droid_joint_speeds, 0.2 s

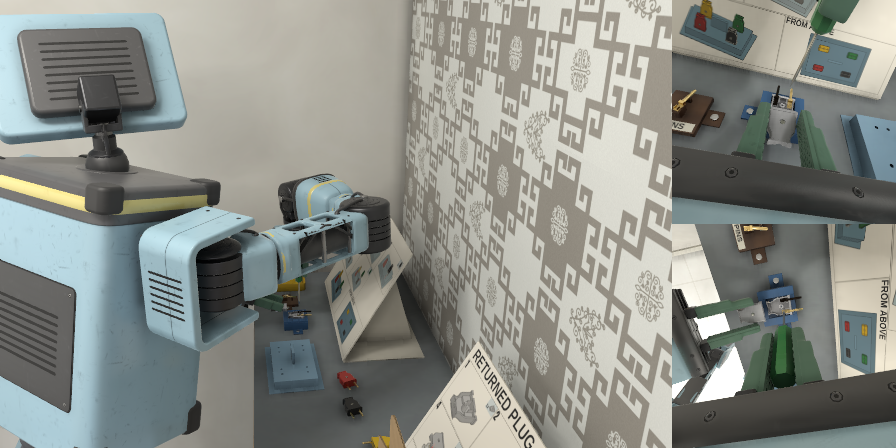R joints 102 19 -95 85 -93 79 -155, 514 -46 154, 10 7 -99, 67 -74 1, 18. L joints 21 8 -26 105 -140 47 -28, 491 4 63, 60 -71 -38, -77 -64 0, 29. Torso joints 500. Base. Camera -632 -897 812, 79 51 -35, 55 -84 1

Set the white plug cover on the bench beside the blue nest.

[-0.10, 0.59, -0.03, 0.90, -0.59, -0.58, 0.44, 1.00, -0.20, 0.23, 0.09, 0.28, 0.15, 0.01, -0.01, 1.00, 0.000, 0.000, 0.000, 0.00]
